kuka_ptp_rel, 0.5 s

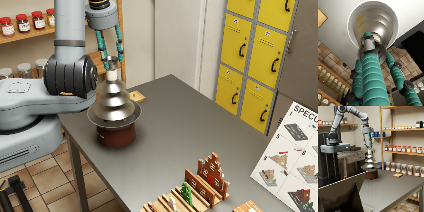R joints 28 -81 17 107 -22 59 37, 438 199 1225, 13 3 -99, 7 -100 -2, 54. Torso joints 978. Base. Camera -31 -774 1748, 47 68 -56, 82 -57 1

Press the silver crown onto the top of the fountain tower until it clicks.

PTP_REL {A1 0.15, A2 -0.06, A3 0.29, A4 0.24, A5 0.18, A6 -0.62, A7 0.16}
GRIP(44.6)
